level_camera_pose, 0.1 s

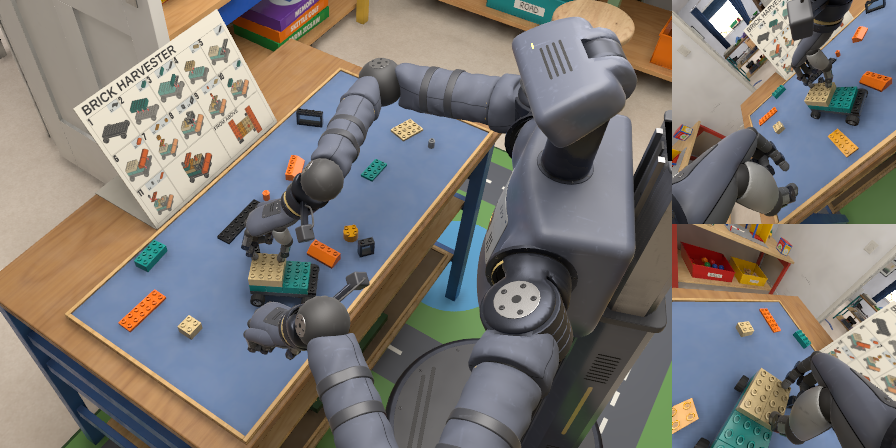R -130 1025 796, 0 100 -3, -100 0 8, 20, tips 14 25 124, 15 74 125, 7 45 63, -11 43 57, -22 42 51. L -91 978 572, 0 100 0, 77 0 -64, 9, tips 15 -30 124, 15 -64 126, 7 -44 74, -10 -41 66, -21 -39 59. Base. Camera 1859, 0 76 65, 100 0 0
R467756449500600497400500508020t500500500i500500500m500500500r500500500l500500500 L477745393500600500577500436009t500500500i500500500m500500500r500500500l500500500 B500500500

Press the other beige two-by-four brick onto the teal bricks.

R468757449500600497400501508005t501510498i501489499 Lt500501500i499499500
